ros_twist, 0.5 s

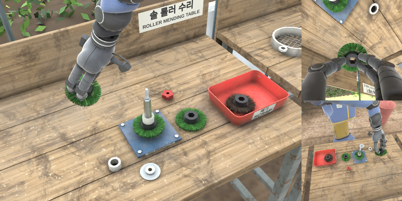R 870 36 214, 45 15 -88, -36 93 -2, 32, tips 0 -27 177, 15 28 178, -15 27 178. Base. Camera 245 347 746, 56 -49 -67, -68 -73 -4

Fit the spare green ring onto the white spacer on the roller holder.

twist: {linear: {x: -0.116, y: -0.141, z: 0.069}, angular: {x: -0.08, y: 0.34, z: -0.20}}
gripper: {position: 0.017}
thumb: {thumb_x: 0.000, thumb_y: 0.000, thumb_z: 0.000}
index: {index_x: 0.000, index_y: 0.000, index_z: 0.000}
middle: {middle_x: 0.000, middle_y: 0.000, middle_z: 0.000}
cmd_vel: {linear: {x: 0.000, y: 0.000}, angular: {z: 0.000}}
